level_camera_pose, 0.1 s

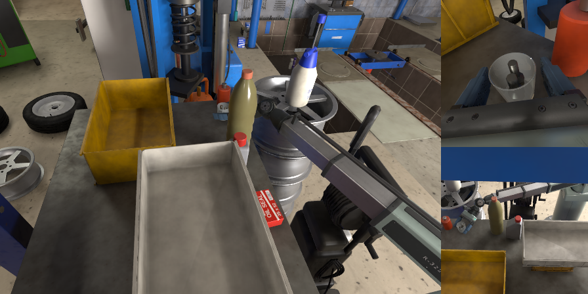R 34 648 907, -86 35 38, 41 0 91, 80. Camera 679, 4 69 72, 100 -5 0
R509662477414535538541500591080

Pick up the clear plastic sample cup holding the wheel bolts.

R508663477415535538541500591074
